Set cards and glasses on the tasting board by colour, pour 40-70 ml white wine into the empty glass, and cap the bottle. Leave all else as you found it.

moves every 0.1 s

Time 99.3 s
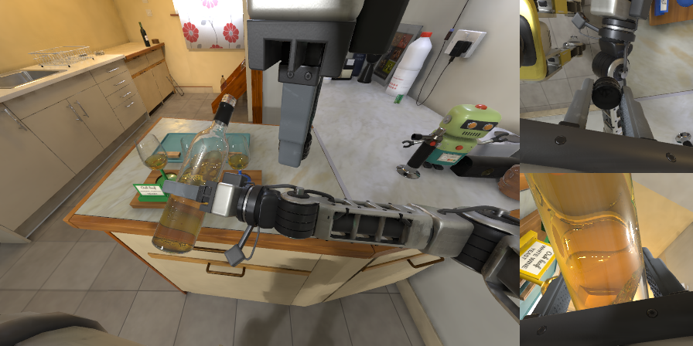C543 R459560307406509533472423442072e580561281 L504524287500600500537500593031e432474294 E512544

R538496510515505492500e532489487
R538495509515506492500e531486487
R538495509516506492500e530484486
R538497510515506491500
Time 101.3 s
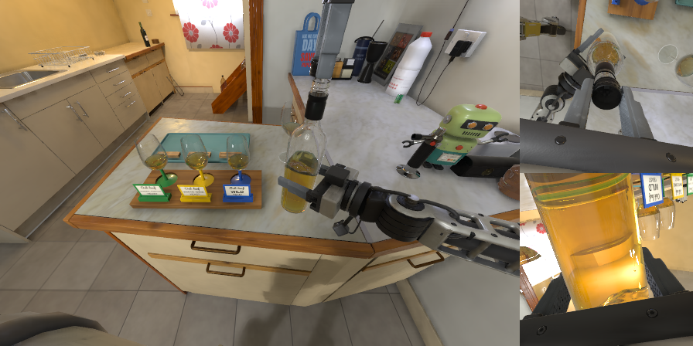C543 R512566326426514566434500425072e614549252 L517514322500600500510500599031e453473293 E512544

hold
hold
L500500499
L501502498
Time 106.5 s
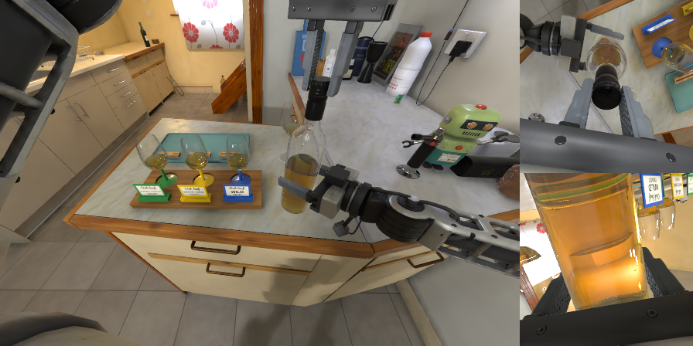C543 R513567326426514566434500425072e614549252 L518520321500600499430500571031e451488306 E512544

R500499500 L500500500500537500500
L499500499500523500500
L500499499500511500500
L500499499500504500513
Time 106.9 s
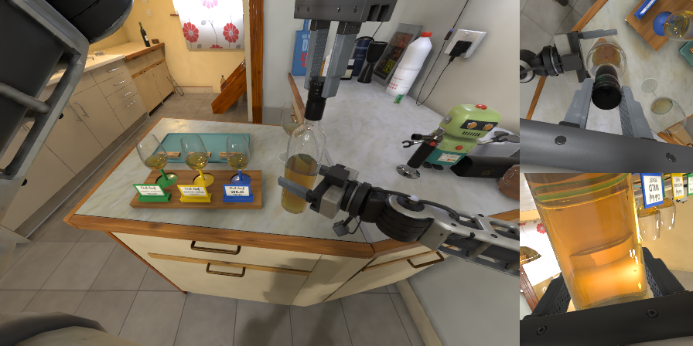C543 R513567326426514566434500425072e614549252 L518520321500600500454500589031e452490307 E512544

hold
L500500500500495500500e499496498
L500500500500476500500e498493496
L499500499500458500500
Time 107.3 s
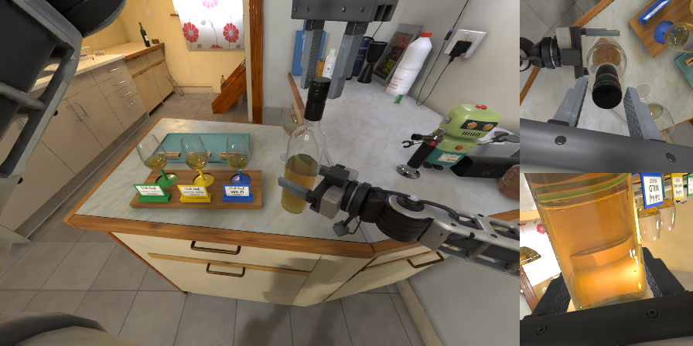C543 R513567326426514566434500425072e614549252 L518520321500600500442500581044e451489306 E512544

L499500499500451500500
L500499500500453500500
L500499500500464500500
L500500499500477500500
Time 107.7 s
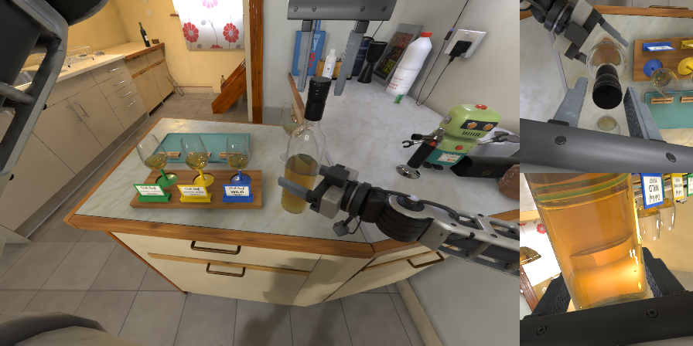C543 R513567326426514566434500425072e614549252 L518520321500600500403500525044e451486305 E512544

L500500499500489500500
L500500499500496500460
L500500500500500500460
L500500500500501500461
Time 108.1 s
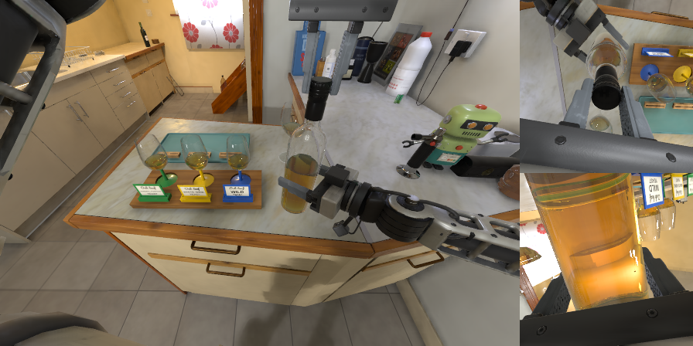C543 R513567326426514566434500425072e614549252 L518521321500600499402500519031e451486304 E512544

hold
L500499499
hold
hold
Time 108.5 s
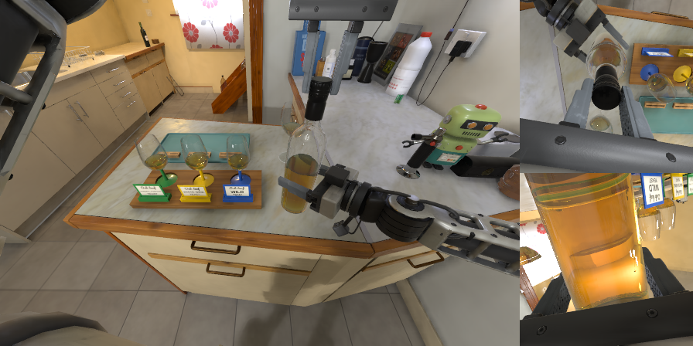C543 R513567326426514566434500425072e614549252 L518520321500600499402500519031e451486304 E512544

hold
hold
hold
hold
